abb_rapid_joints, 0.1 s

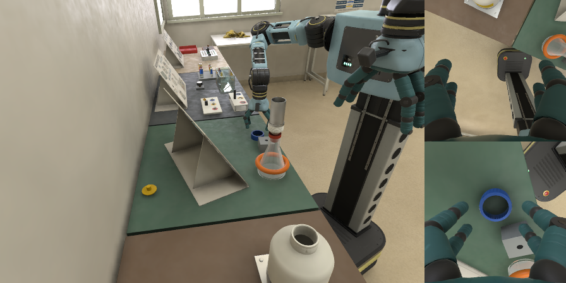R joints 65 81 -96 133 66 -71 -77, 315 -281 65, 0 0 -100, -68 73 0, 70, tips 18 -43 131, 19 43 131, -19 43 131, -19 -43 131. L joints 111 52 -84 95 -75 111 -43, 462 250 392, 0 0 -100, 0 -100 0, 112, tips 19 66 131, 19 -66 131, -19 -66 131, -19 66 131. Torso joints 719. Base. Camera 931 478 613, -38 -75 -54, -88 48 -6
T_ROB_R: MoveAbsJ [65.3,81.1,-95.5,133.0,66.0,-71.3,-77.1], vmax, fine, tool0;
T_ROB_R: g_MoveTo 70.2;
T_ROB_R: Set_thumb [18.4,-43.0,131.0];
T_ROB_R: Set_index [18.6,43.3,131.1];
T_ROB_R: Set_middle [-18.6,43.3,130.9];
T_ROB_R: Set_ring [-18.6,-43.2,131.1];
T_ROB_L: MoveAbsJ [110.7,52.2,-83.7,95.2,-74.5,111.0,-43.4], vmax, fine, tool0;
T_ROB_L: g_MoveTo 111.7;
T_ROB_L: Set_thumb [18.6,66.1,131.0];
T_ROB_L: Set_index [18.6,-66.1,131.0];
T_ROB_L: Set_middle [-18.6,-66.1,131.0];
T_ROB_L: Set_ring [-18.6,66.2,131.0];
Set_torso [718.8];
Set_base [0.0,0.0,0.0];

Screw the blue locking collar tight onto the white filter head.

T_ROB_R: MoveAbsJ [63.9,80.3,-96.5,131.6,64.3,-69.3,-79.1], vmax, fine, tool0;
T_ROB_R: g_MoveTo 70.8;
T_ROB_R: Set_thumb [18.5,-43.1,131.2];
T_ROB_R: Set_index [18.6,43.5,131.1];
T_ROB_R: Set_middle [-18.6,43.6,130.9];
T_ROB_R: Set_ring [-18.6,-42.9,131.2];
T_ROB_L: MoveAbsJ [110.7,52.3,-83.7,95.2,-74.5,111.1,-43.4], vmax, fine, tool0;
Set_base [0.2,-0.1,0.0];
